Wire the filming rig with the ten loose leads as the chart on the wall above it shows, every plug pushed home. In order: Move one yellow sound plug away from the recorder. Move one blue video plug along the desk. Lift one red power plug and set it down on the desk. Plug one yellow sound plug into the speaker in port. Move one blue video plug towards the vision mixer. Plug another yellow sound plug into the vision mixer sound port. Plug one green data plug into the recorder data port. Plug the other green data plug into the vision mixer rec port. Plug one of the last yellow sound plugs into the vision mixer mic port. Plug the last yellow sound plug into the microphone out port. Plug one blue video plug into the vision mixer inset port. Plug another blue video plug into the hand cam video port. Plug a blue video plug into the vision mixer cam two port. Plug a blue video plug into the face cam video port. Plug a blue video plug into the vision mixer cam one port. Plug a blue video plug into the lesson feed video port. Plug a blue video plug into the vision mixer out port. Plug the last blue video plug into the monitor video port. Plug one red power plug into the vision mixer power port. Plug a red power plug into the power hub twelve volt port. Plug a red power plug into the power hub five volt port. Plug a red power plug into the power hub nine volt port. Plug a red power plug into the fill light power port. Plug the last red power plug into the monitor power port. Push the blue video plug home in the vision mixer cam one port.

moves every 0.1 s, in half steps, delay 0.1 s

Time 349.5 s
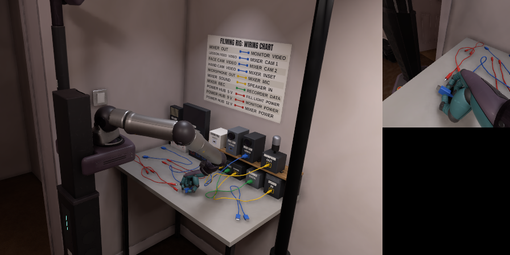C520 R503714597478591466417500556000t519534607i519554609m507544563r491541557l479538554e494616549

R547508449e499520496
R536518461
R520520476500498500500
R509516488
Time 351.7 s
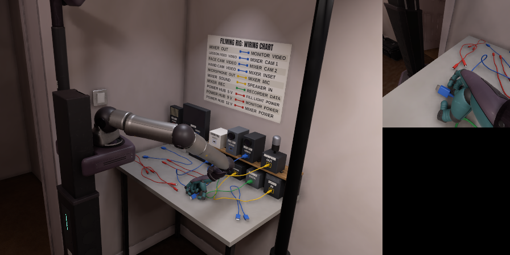C520 R511717589478591466416500555019t516523605i517569606m506544573r490540565l478539559e494619548

Rt503519493i503485494m500500497r500500497l501500497
Rt502512497i502490499m500500497r500500497
Rt501507498i501493499m500500497l500500498
Rt501504498i501494498r500500498l500500498
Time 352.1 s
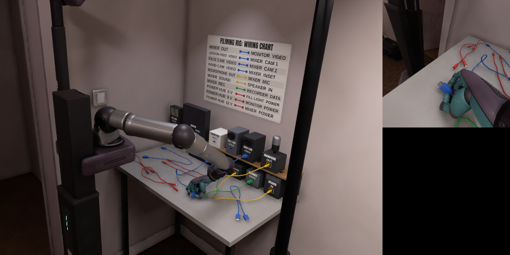C520 R511717589478591466416500555000t518537603i519558604m506544569r490540561l479539555e494619548

R498494500t501500500i499498499m500500501r500500501l500500501
R500488500t500493503i499507502m500500505r500500502l500500504
R503474503t500491501i498512503m500500506r499501505l500499503
R510462509t499488502i497512503m500500505l500500502
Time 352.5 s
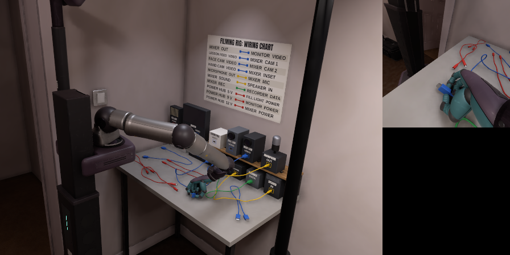C520 R511717589478591466416500555002t518534605i520559605m506544569r490540561l479539555e494619548

R521452517t499493501m500500503l500500502
R529448523i499502501r500500502
R533454526
R529462523i500499500l501500501
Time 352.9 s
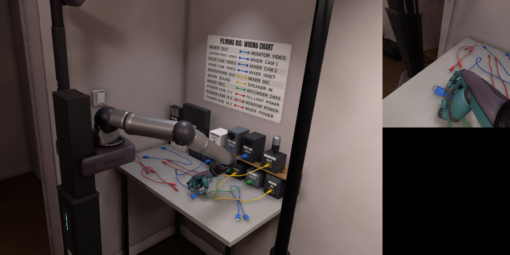C520 R514711590478591466416500555018t517524607i517571608m506544574r490541565l478539559e494616549

R519476515r500499501
R508486508
hold
hold
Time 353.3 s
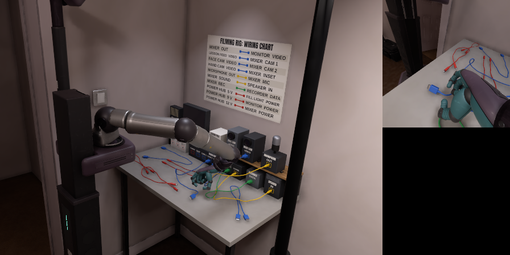C520 R518706593478591466416500555018t517524607i517570608m506544574r490540566l479539559e496614553

hold
R496500499
R491504496500502500500
R483510492500504500500
R469522484500506500500
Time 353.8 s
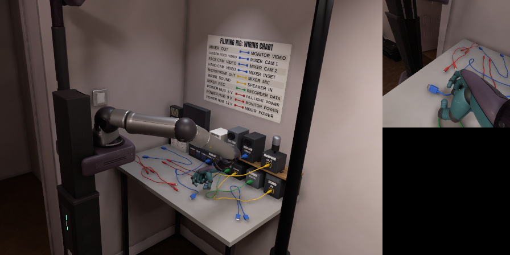C520 R518706593478591466416500555018t517524607i517570608m506544574r490540566l479539559e496614553

R458532478500508500500e487512460
R455538475500508500500
R460540476500508500500
R471538483500506500500
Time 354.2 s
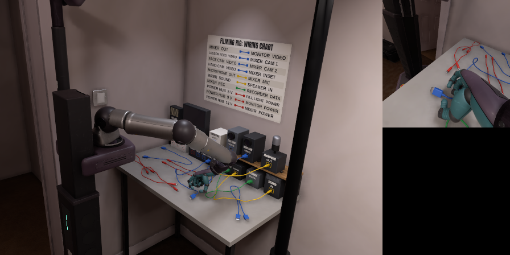C520 R513710591476591467419500558018t517524607i517570608m506544574r490540566l479539559e494615548

R481534492
R491528496
R496520499
hold
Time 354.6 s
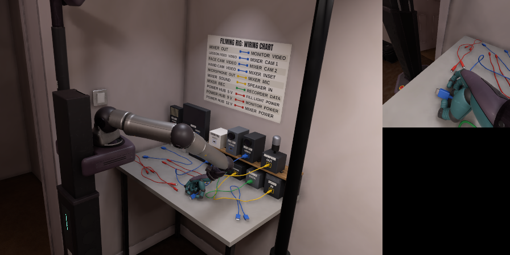C520 R509716589475591467420500560018t517524607i517570608m506544574r490540566l479539559e493618545

hold
hold
Rt500505500i500495500
hold
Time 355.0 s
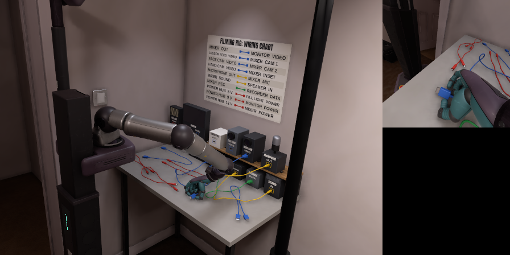C520 R510717589475591467420500560018t517524607i517570608m506544574r490540566l479539559e493619546

Ri500495500
Rt500503500i501495500
R496502499t499497500i500495500
Rt499497500i500495500
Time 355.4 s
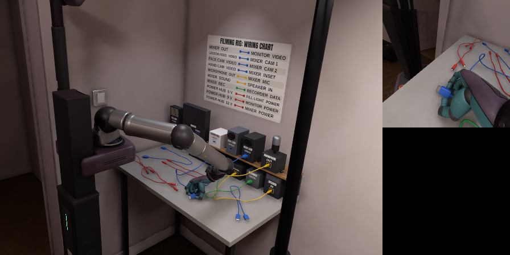C520 R510717589475591467420500560011t518528606i518564608m506544574r490540566l479539559e493619546

Ri500495500
Ri501495500
Ri501495500
R498502500i501495500
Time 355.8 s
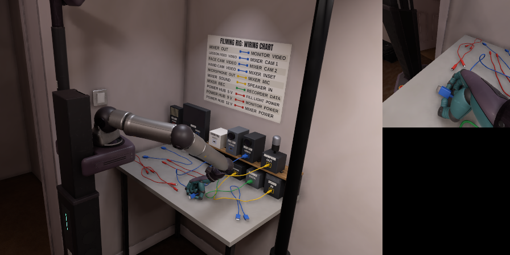C520 R509717589475591467420500560010t517526606i518558608m506543574r490540566l479539559e493619546

Ri500495500
Ri500495500
Ri500495499
Ri501496499
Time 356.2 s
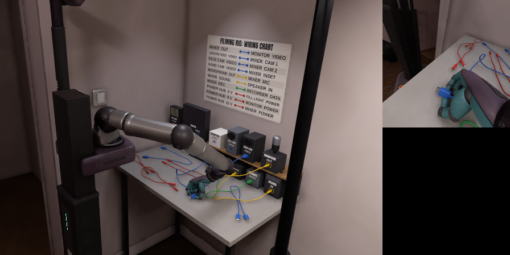C520 R509717589475591467420500560007t518526606i519552608m506543574r490540566l479539559e493619546

Rt500505499i501495497r500500499
Rt501517494i503486490m500500497r500500497l500500498
R498504500t502527488i505479481
R496502499t503528484i506477478m500500497r500500497l501500497
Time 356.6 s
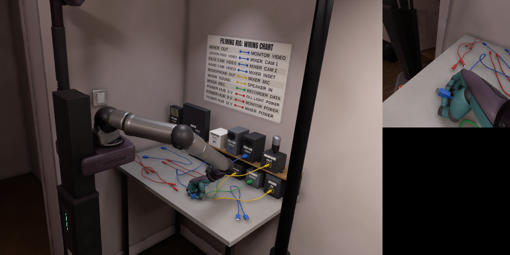C520 R510717589476591467420500560003t518528606i520550607m506543574r490540565l479539559e493619546

Rt503529481i507474475m500500497r500500497
Rt503528480i507473474m500500497r500500497l501501497
Ri507472473m500500497r500500497
Rm500500497r500500497l500500498
